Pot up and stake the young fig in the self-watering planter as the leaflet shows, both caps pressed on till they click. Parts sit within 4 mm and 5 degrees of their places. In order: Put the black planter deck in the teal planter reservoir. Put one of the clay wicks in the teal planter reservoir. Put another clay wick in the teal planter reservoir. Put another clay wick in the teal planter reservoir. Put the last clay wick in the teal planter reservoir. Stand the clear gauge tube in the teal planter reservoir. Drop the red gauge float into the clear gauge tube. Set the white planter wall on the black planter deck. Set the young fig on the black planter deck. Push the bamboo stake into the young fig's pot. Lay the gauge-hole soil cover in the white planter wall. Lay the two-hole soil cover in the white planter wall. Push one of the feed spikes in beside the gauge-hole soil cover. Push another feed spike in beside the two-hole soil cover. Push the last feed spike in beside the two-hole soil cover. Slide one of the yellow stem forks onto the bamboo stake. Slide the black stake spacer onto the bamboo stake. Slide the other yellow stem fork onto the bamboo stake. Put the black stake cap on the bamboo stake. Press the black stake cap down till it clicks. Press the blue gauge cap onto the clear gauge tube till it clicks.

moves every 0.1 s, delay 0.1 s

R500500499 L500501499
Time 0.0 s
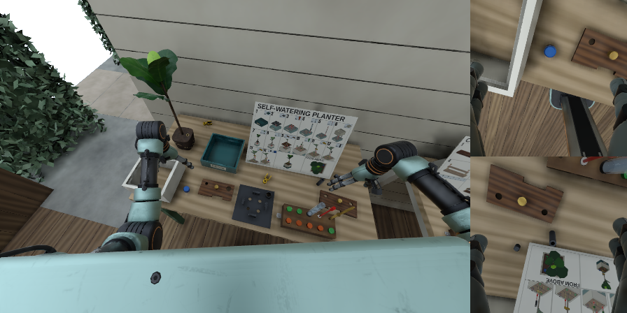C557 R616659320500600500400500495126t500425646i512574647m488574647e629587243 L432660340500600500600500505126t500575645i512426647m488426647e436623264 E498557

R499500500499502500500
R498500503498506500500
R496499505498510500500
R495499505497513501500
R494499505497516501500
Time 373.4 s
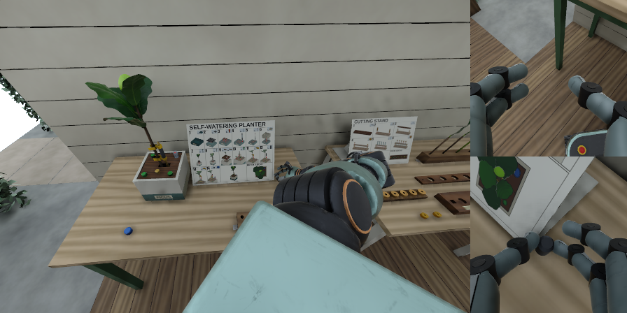C543 R560683411453563562564476573017t500482646i512522647m488510647e588582327 L412659216439563549569511572042t500530646i512471647m488471646e505602137 E444543

R468503461494495506500
R465502459494494506500
R464501459495494506500
R462499459496494507500
R460497461497494508500
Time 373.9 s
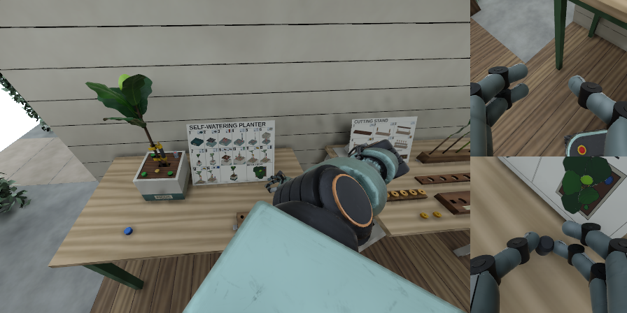C543 R543683390442564551559489580017t500482646i512522647m488510647e591576327 L412659216439563549569511572042t500530646i512471647m488471646e505602137 E444543

R458494465498494507500
R455492469499494507500
R452489475501493507500
R449486479502493507500
R448484485504493506500
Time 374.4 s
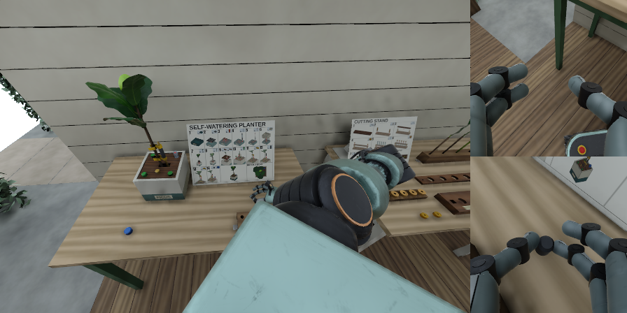C543 R521680373429556543551498586017t500482646i512522647m488510647e592578324 L412659216439563549569511572042t500530646i512471647m488471646e505602137 E444543

R448483490506493505500
R448482496507492504500
R447481501508492504500
R448479507509493503500
R451478510509494501500
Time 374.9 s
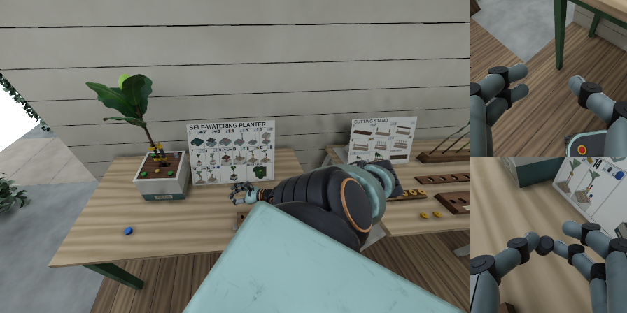C543 R493670369420545538539492592017t500482646i512522647m488510647e590588321 L412659216439563549569511572042t500530646i512471647m488471646e505602137 E444543

R453479513509494500500
R460484512508494498500
R479501502502495493500
R495517493496495489500
R490509499498495491500
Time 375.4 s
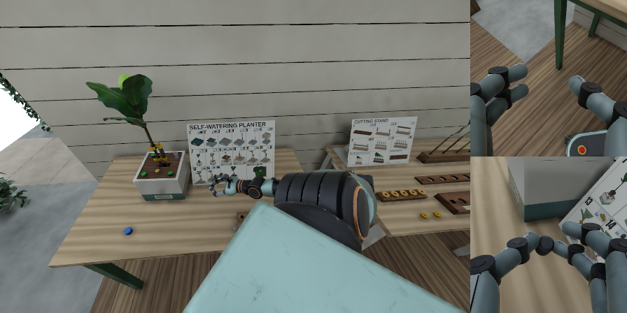C543 R472662373417543535529480593017t500482646i512522647m488510647e582598321 L412659216439563549569511572042t500530646i512471647m488471646e505602137 E444543

R473489512504495496500
R462477521508495499500
R459473524509495500500
R459471525509494499500
R459469525508493497500
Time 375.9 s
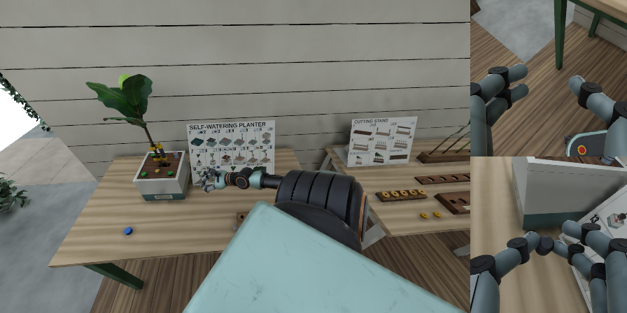C543 R459657379418548531519471594017t500482646i512522647m488510647e573605323 L412659216439563549569511572042t500530646i512471647m488471646e505602137 E444543

R459468525506492495500
R461468525505492493500
R462466524504491493500
R464462522503490493500
R466460519501489493500
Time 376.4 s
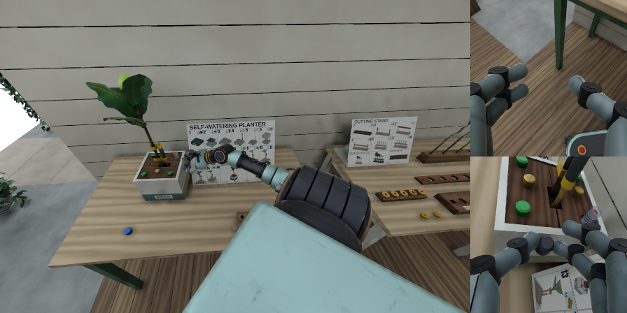C543 R438640392418552524502460592017t500482646i512522647m488510647e551611332 L412659216439563549569511572042t500530646i512471647m488471646e505602137 E444543

R468456517499489493500
R470455514498489494500
R473457511497490496500
R474461509495492497500
R477468508495495498500
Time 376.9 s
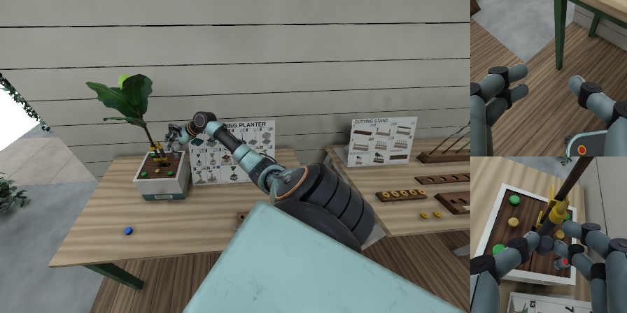C543 R422618400421561507480463591017t500482646i512522647m488510647e523605342 L412659216439563549569511572042t500530646i512471647m488471646e505602137 E444543

R479479506495499499500
R482489506496502500500
R486501504497503500500
R492509502
R497509500
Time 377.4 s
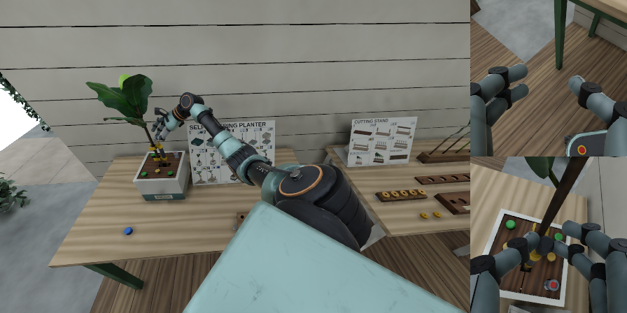C543 R412609403422562500477471593017t500482646i512522647m488510647e506596345 L412659216439563549569511572042t500530646i512471647m488471646e505602137 E444543

hold
hold
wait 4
R501500499
hold
hold
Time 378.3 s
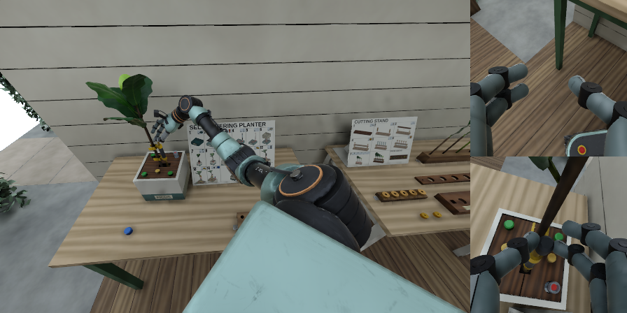C543 R411611403422562501478471593017t500482646i512522647m488510647e506597345 L412659216439563549569511572042t500530646i512471647m488471646e505602137 E444543

hold
R501503498502500500500
R501505497503500500500
R501506497503500500500
R501506498
R501507498
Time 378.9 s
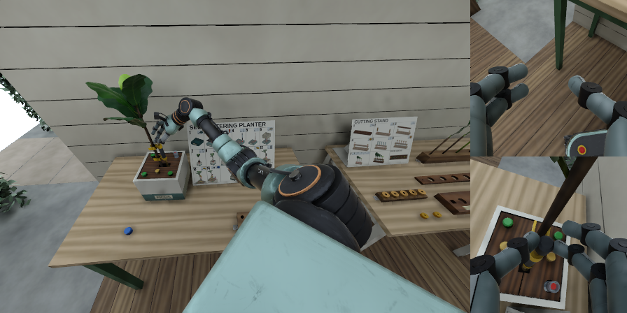C543 R411613403422562503478468592017t500482646i512522647m488510647e507598344 L412659216439563549569511572042t500530646i512471647m488471646e505602137 E444543

R500506499
R500504499
hold
R501501499
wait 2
R500501500
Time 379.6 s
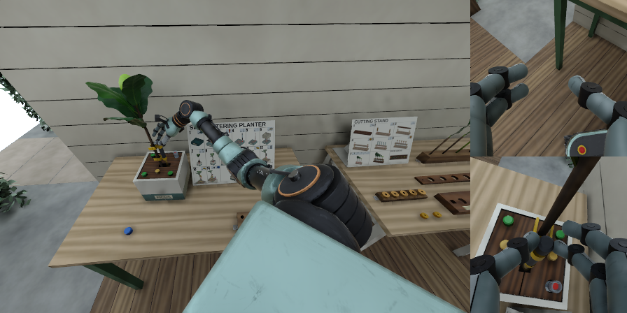C543 R411615403422562503478468592017t500482646i512522647m488510647e507599343 L412659216439563549569511572042t500530646i512471647m488471646e505602137 E444543

hold
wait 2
Rt500501500m500500499
Rt500501500m500499500
Rt500499500i500502500m500501500
Rt500497500i500503500m500502500
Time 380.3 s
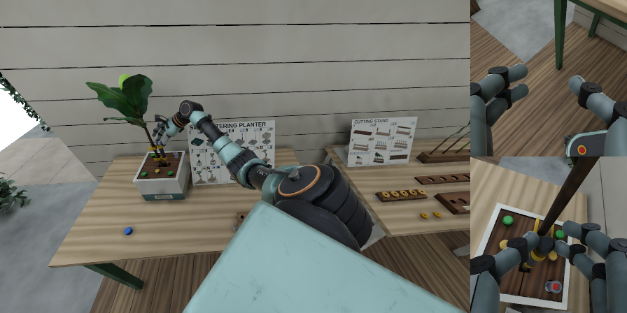C543 R411615403422562503478468592019t500481646i512522647m488512648e507599343 L412659216439563549569511572042t500530646i512471647m488471646e505602137 E444543

Rt500496500i500505500m500503500
Rt500493499i500507500m500510499
Rt500495499i500504500m500512499
Rt500497499i500499500m500509499
Ri500496500
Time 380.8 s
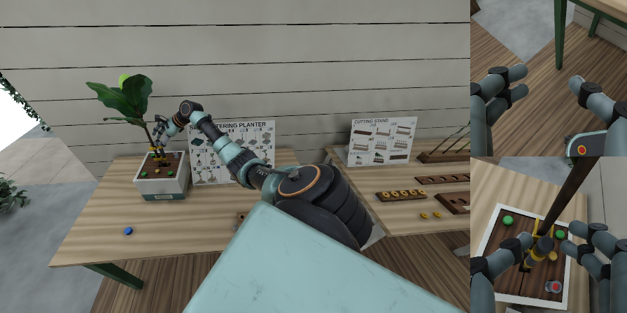C543 R411615403422562503478468592034t500474645i512529647m488522647e507599343 L412659216439563549569511572042t500530646i512471647m488471646e505602137 E444543

Ri500496500
Rt500501500
hold
R501501499499500501500
R501501499497500502500
R502502500495499504500
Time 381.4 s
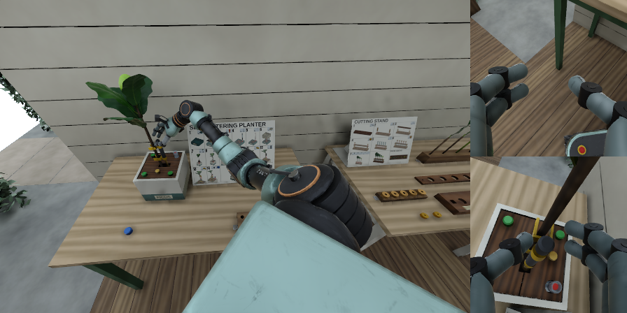C543 R411615403422562502478468592032t500475645i512524647m488524647e507599343 L412659216439563549569511572042t500530646i512471647m488471646e505602137 E444543

R502502500494499506500
R502503500492499507500
R501504500491499508500
R501505500489498509500
R502505499488498510500
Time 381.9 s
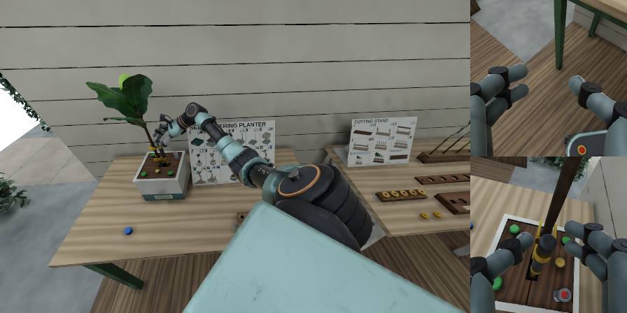C543 R411616403416553494479478595032t500475645i512524647m488524647e509599345 L412659216439563549569511572042t500530646i512471647m488471646e505602137 E444543

R502504500488498510500
R502504500489499510500
R502503500490499509500
R502504499492499507500
R501503499494499505500
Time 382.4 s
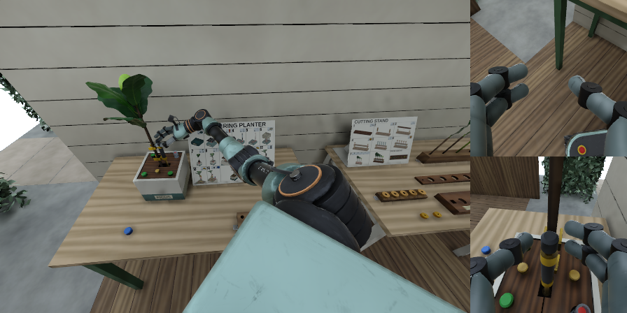C543 R412617402408535482479494598032t500475645i512524647m488524647e508596346 L412659216439563549569511572042t500530646i512471647m488471646e505602137 E444543

R500502499495499504500
R500501499497500503500
hold
hold
hold
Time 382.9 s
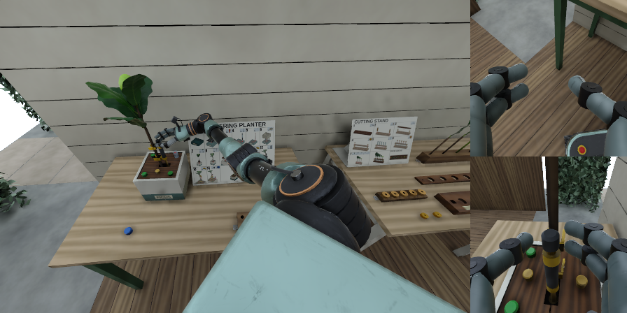C543 R412618402406528479478500598032t500475645i512524647m488524647e507595346 L412659216439563549569511572042t500530646i512471647m488471646e505602137 E444543

hold
Rt500504500i500495500m500495500
hold
Rt500504500i500495500m500495500
Rt500504500i500495500m500495500
Rt500504500i500495500m500495500
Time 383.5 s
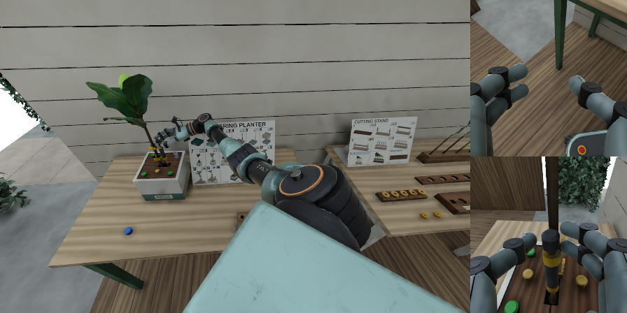C543 R412618402406528479478500598023t500479645i512519647m488520647e507595346 L412659216439563549569511572042t500530646i512471647m488471646e505602137 E444543

Rt500504500i500495500m500495500
Rt500504500i500495500m500495500
Rt500504500i500495500m500495500
Rt500499500i500498500m500499500
Rt500508497i500494497m500493497
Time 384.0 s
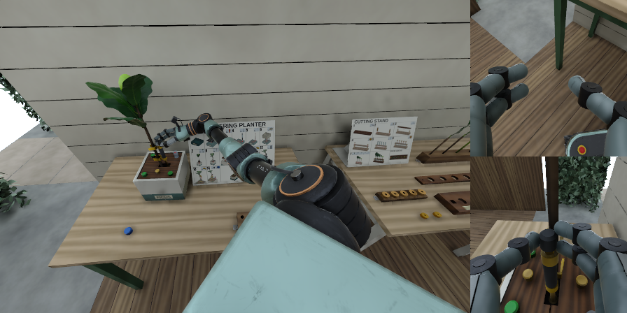C543 R412618402406528479478500598014t500483646i512514647m488514647e507595346 L412659216439563549569511572042t500530646i512471647m488471646e505602137 E444543

Rt500517492i500488494m500487494
Rt500523488i500483492m500482492
Rt500522489
hold
Rt500520491
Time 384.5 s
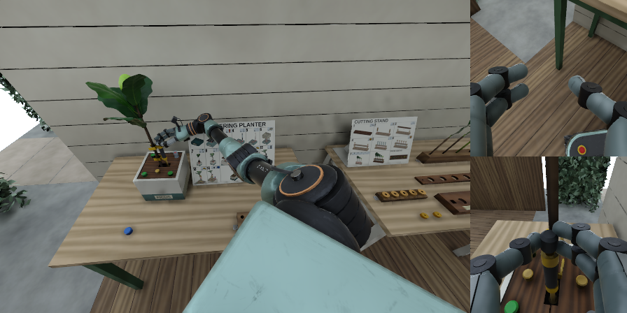C543 R412618402406528479478500598010t500486644i512512646m488513646e507595346 L412659216439563549569511572042t500530646i512471647m488471646e505602137 E444543

Rm500482492
hold
R501501499501500500500
R500501499503500501500
R500502500505500501500
R500502499505500500500
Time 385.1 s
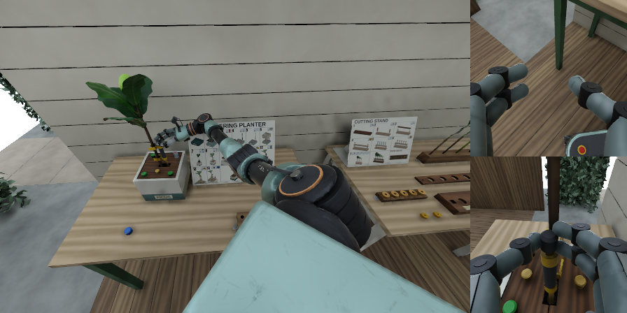C543 R412618402406528480478497598010t500486644i512512646m488513646e507596346 L412659216439563549569511572042t500530646i512471647m488471646e505602137 E444543

R501502499504500500500
R501503499
R500504500
R499505500
R499506499
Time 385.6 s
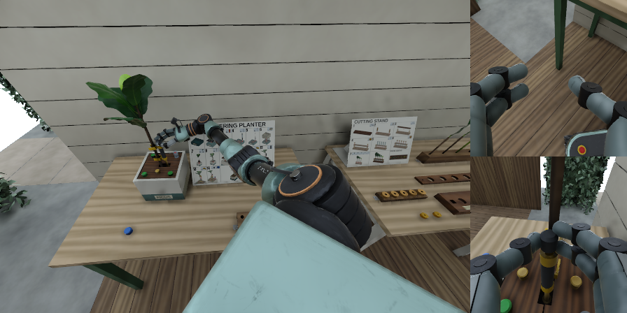C543 R412618402406528481478492597010t500486644i512512646m488513646e508597346 L412659216439563549569511572042t500530646i512471647m488471646e505602137 E444543

R500507499
hold
R500507500
hold
hold
hold
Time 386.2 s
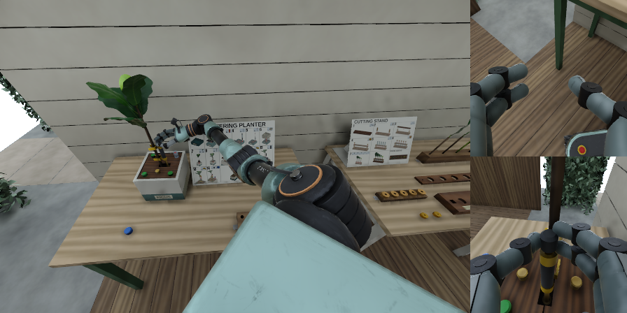C543 R411619402406528481478492597010t500486644i512512646m488513646e507596346 L412659216439563549569511572042t500530646i512471647m488471646e505602137 E444543

R500504500t500516493i500487495m500485494
R500502500t500513495i500489496m500488495
R500501500t500511496i500490497m500489496
R500499499t500510496i500491497m500490496
R501498499t500509496i500492497m500491496
R501497500t500509497i500493497m500492497
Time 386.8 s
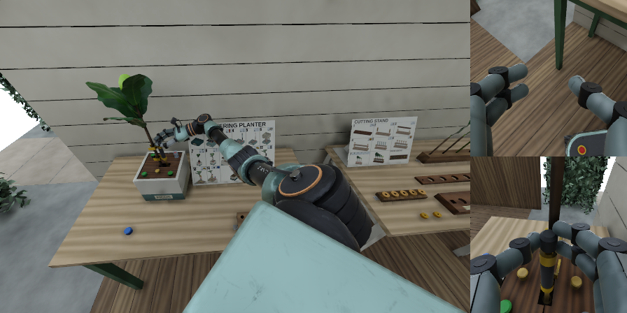C543 R412618402406529481478493597011t500485645i512512646m488513646e508597346 L412659216439563549569511572042t500530646i512471647m488471646e505602137 E444543

Rt500508497i500494497
R500499499
Rt500508497i500494498m500493497
hold
R500501499500499500500i500495498
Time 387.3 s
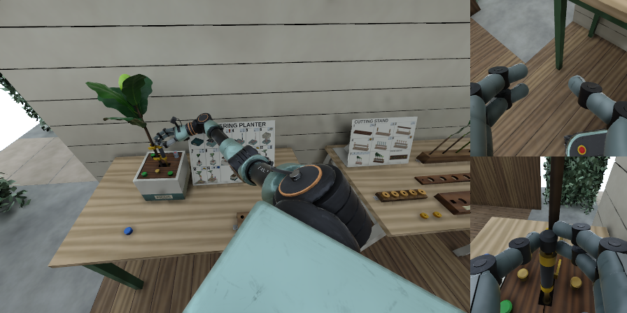C543 R412617402406529481478493597011t500485645i512513646m488514646e508597346 L412659216439563549569511572042t500530646i512471647m488471646e505602137 E444543

R501501500500497501500t500507497
R502501501500495502500
R502502501500495502500
R501502499500496502500
R501502498500497501500
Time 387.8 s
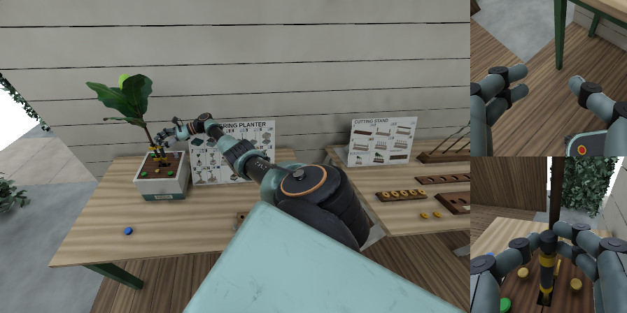C543 R412618402407526475472492596011t500485645i512513646m488513646e505592348 L412659216439563549569511572042t500530646i512471647m488471646e505602137 E444543

R501502499
hold
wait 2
Rt500504499i500497499m500497499
R501500500t500499500i500499500m500499500
Rt500498500i500501500m500501500
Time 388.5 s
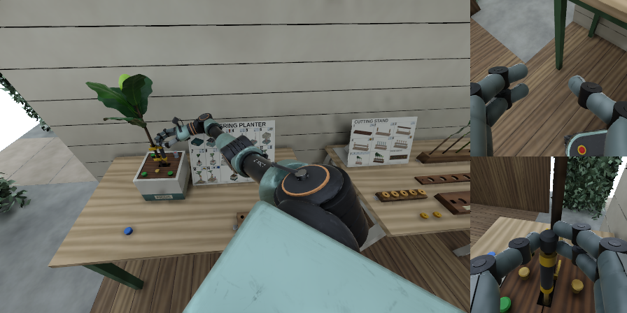C543 R412618402407526473471492595012t500484645i512513646m488514646e502589349 L412659216439563549569511572042t500530646i512471647m488471646e505602137 E444543

R502500500t500497500i500503500m500503500
R507498501t500497500i500504500m500504500
R514497502t500493500i500510500m500509500
R519497503501498498500
R522499502502497497500
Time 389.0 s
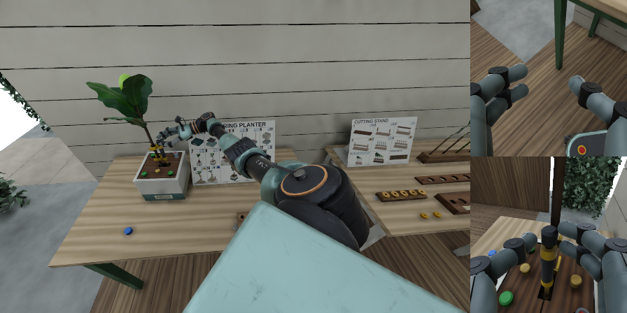C543 R416618403407526473470492595025t500478645i512520646m488520647e505590349 L412659216439563549569511572042t500530646i512471647m488471646e505602137 E444543

R522504498504495495500
R523513491506493494500
R523521484508492493500
R523527480510492492500
R523531476512491490500
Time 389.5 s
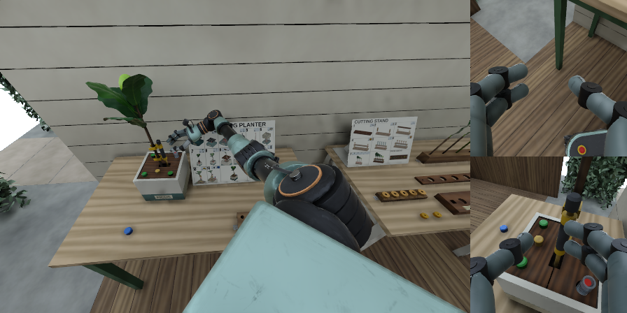C543 R428623399414539467459486590032t500475645i512524646m488524647e514594349 L412659216439563549569511572042t500530646i512471647m488471646e505602137 E444543

R521533475513491490500
R519533475513491490500
R517531476513491490500
R516528478513492489500
R515527480513492489500
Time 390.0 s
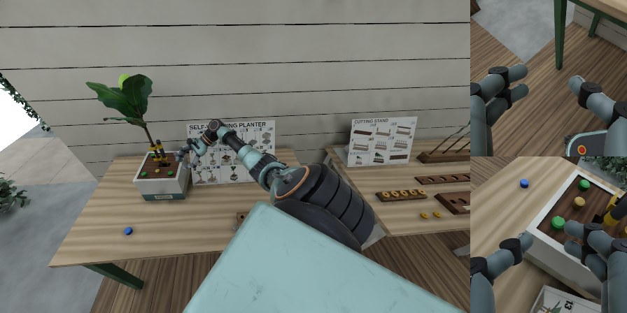C543 R438640387428561467443475578032t500475645i512524646m488524647e526604343 L412659216439563549569511572042t500530646i512471647m488471646e505602137 E444543

R514526480513492489500
R512524481512492489500
R511523483512492488500
R510522484512491488500
R509521485511491489500
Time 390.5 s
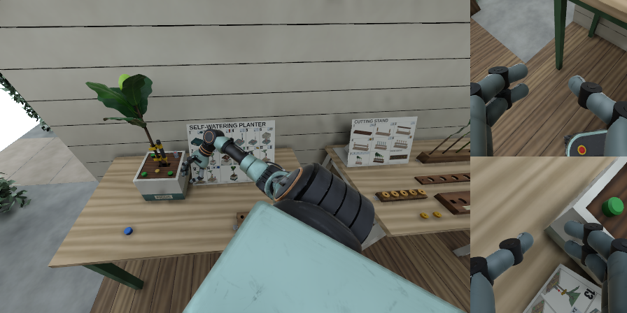C543 R445653378447581474427472562032t500475645i512524646m488524647e532611337 L412659216439563549569511572042t500530646i512471647m488471646e505602137 E444543

R508520485511491489500
R508519486512491488500
R507518486512490488500
R505518486511489489500
R504517487510489489500
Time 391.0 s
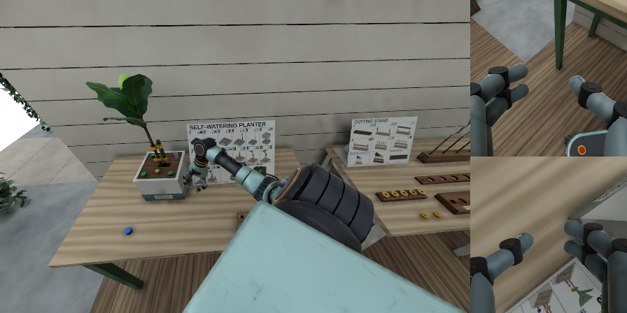C543 R450664371469594486413478543032t500475645i512524646m488524647e529617330 L412659216439563549569511572042t500530646i512471647m488471646e505602137 E444543

R503517488511489489500
R502517488511489490500
R501518487510488490500
R500517488510488490500
R498517488510488491500
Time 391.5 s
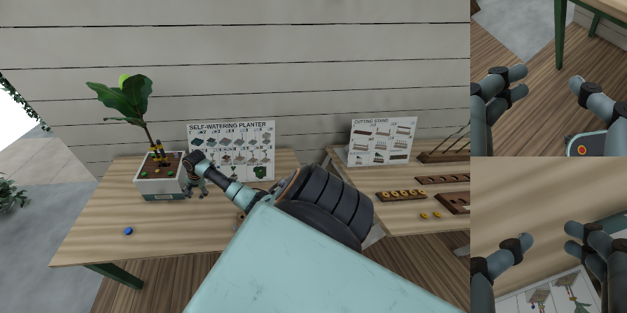C543 R452672365488599499403489520032t500475645i512524646m488524647e522623319 L412659216439563549569511572042t500530646i512471647m488471646e505602137 E444543

R496517488509488492500
R495516489508488494500
R494515490508490495500
R495513492507492497500
R495510493505494498500
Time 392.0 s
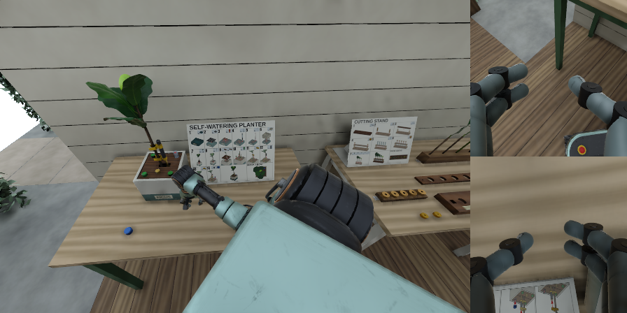C543 R449680360499599513400499500032t500475645i512524646m488524647e515628307 L412659216439563549569511572042t500530646i512471647m488471646e505602137 E444543

R497506496503497499500
R499503498
hold
hold
B501500501
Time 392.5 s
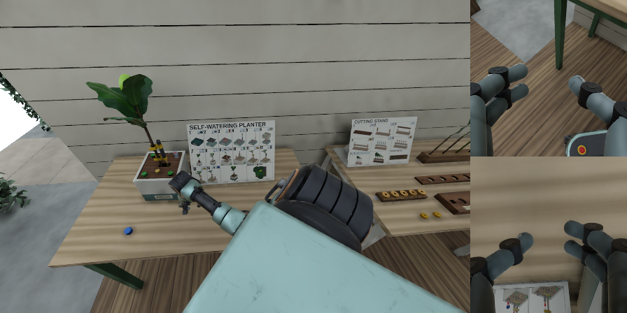C543 R448682359500599517400500495032t500475645i512524646m488524647e513628303 L412659216439563549569511572042t500530646i512471647m488471646e505602137 E444543

B507504510
B518510526
B529518544
B538524557
B543528565
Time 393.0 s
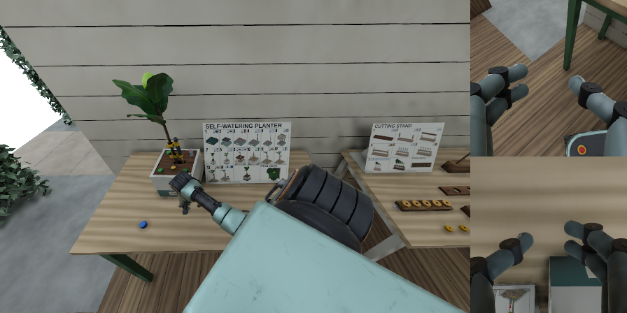C543 R448682359499599517400500495032t500475645i512524646m488524647e516629303 L412659216439563549569511572042t500530646i512471647m488471646e504602137 E444543

B543527565
B538524558
B531520548
B520513532
hold
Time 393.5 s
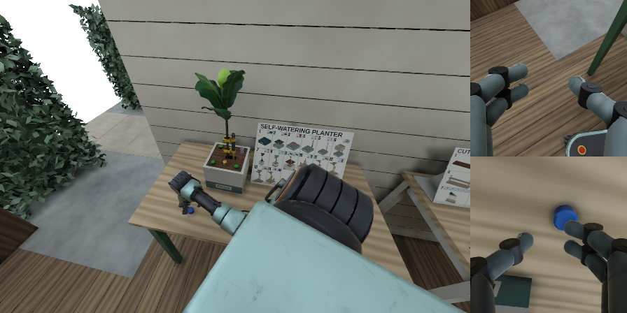C543 R449682359500599517400501496032t500475645i512524646m488524647e517628303 L413659216440563549569511572042t500530646i512471647m488471646e506602137 E444543

hold
hold
hold
hold
hold
